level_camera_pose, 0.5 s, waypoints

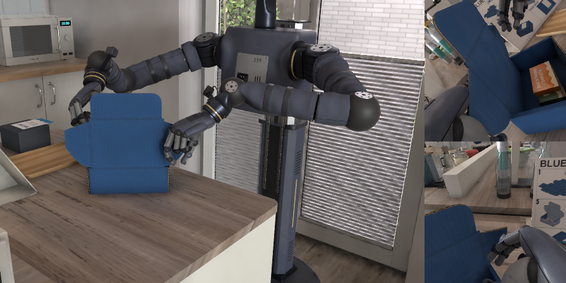R -297 344 1117, 45 77 -45, -71 1 -70, 26, tips 15 27 125, 23 67 126, 7 67 125, -10 40 66, -21 40 59. L -77 409 1069, -19 98 -5, 89 20 41, 15, tips 15 -32 124, 24 -62 125, 6 -63 125, -10 -40 66, -21 -39 60. Base. Camera 1379, 1 32 95, 100 -2 0
R426586529545577455429501430026t500500500i500500500m500500500r500500500l500500500 L481602517481598495589520541015t500500500i500500500m500500500r500500500l500500500 B500500500

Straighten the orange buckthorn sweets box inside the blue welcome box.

R433586522544576453427501432026i500499500m500499500r501500500 L472612513508600503595492531016t500502500m500501499r500500499l500500501 B500500499
